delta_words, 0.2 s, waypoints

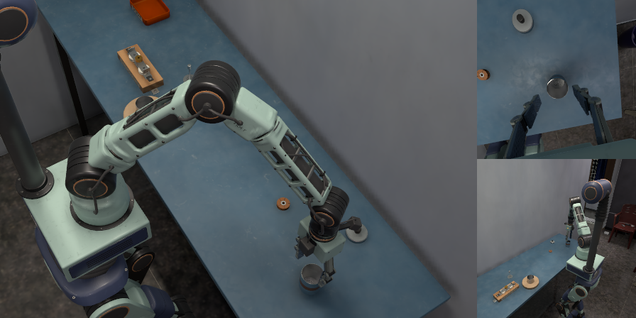R 222 1374 658, 0 100 0, 56 0 -83, 78. Base. Camera 1492, 2 82 58, 100 -3 0

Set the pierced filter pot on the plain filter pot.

R right 5 down 35 near 1 tipaway 0 B500500500
